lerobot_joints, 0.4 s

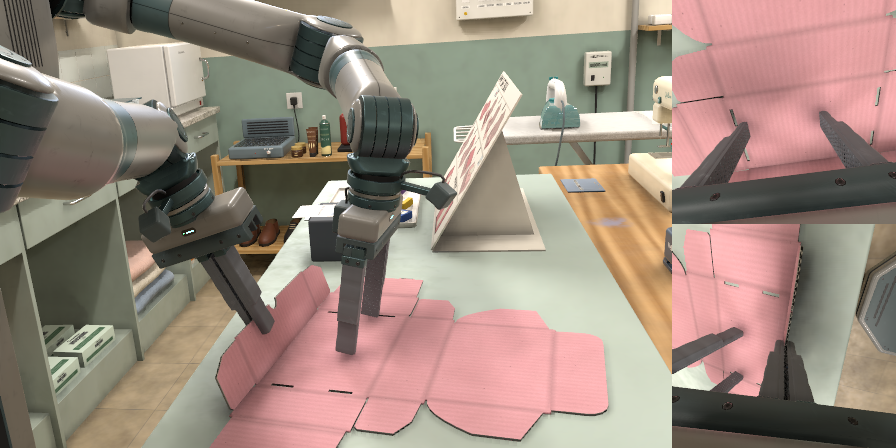R joints 72 31 -108 131 -143 74 22, 461 -53 53, 32 22 -92, -95 7 -31, 2. L joints 71 14 -94 82 81 -83 64, 569 16 22, -17 1 -99, -8 -100 0, 100. Torso joints 839. Base. Camera 762 -779 406, -25 92 -29, 97 24 -7
{"right_j1.pos": 71.8, "right_j2.pos": 31.1, "right_j3.pos": -108.4, "right_j4.pos": 130.9, "right_j5.pos": -143.1, "right_j6.pos": 73.8, "right_j7.pos": 22.3, "right_grip.pos": 2, "left_j1.pos": 70.6, "left_j2.pos": 14.2, "left_j3.pos": -93.7, "left_j4.pos": 82.3, "left_j5.pos": 81.0, "left_j6.pos": -83.3, "left_j7.pos": 64.4, "left_grip.pos": 78, "t1.pos": 839.2, "forward.pos": 0.0, "left.pos": 0.0, "turn_left.pos": 0.0}

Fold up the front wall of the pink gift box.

{"right_j1.pos": 71.9, "right_j2.pos": 31.2, "right_j3.pos": -108.3, "right_j4.pos": 130.7, "right_j5.pos": -142.9, "right_j6.pos": 73.6, "right_j7.pos": 22.0, "right_grip.pos": 24, "left_j1.pos": 69.0, "left_j2.pos": 13.4, "left_j3.pos": -94.1, "left_j4.pos": 79.7, "left_j5.pos": 80.1, "left_j6.pos": -82.2, "left_j7.pos": 63.0, "left_grip.pos": 78, "t1.pos": 838.9, "forward.pos": 0.0, "left.pos": -0.1, "turn_left.pos": 0.0}
